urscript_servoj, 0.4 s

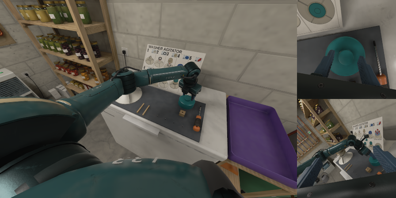R joints 132 98 -120 128 -25 32 -39, 402 -224 1223, 50 86 -7, 80 -49 -36, 110. L joints 76 13 -78 63 -115 73 26, 628 40 932, 32 -13 -94, -40 -92 -1, 51. Torso joints 424. Camera 102 39 1355, 63 34 -70, 47 -88 0
servoj([2.2974, 1.7155, -2.0967, 2.2303, -0.4417, 0.5667, -0.6840]) # right
rq_move(0) # right
servoj([1.3223, 0.2222, -1.3628, 1.0919, -2.0119, 1.2795, 0.4517]) # left
rq_move(138) # left
set_torso([0.424])

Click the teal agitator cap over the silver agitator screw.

servoj([1.3004, 0.2151, -1.3728, 1.0751, -2.0239, 1.2519, 0.4484]) # left
